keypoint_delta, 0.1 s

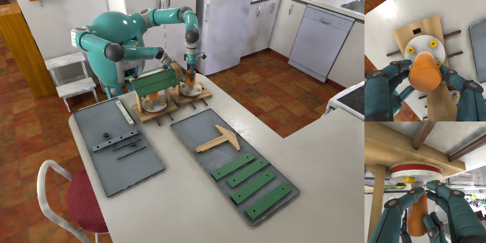R 23 795 1198, 71 53 -46, 54 1 84, 3, tips 0 -11 145, 12 10 147, -12 10 146. L 49 734 1155, 0 100 -1, 6 -1 -100, 59, tips 0 39 145, 12 -38 146, -12 -37 146. Base. Camera 874, 0 69 72, 100 0 0

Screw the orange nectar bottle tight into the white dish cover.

R500505500502500504498500496t500500500i500500500m500500500 L502499500536500507460500493t500500500i500499500m500500500
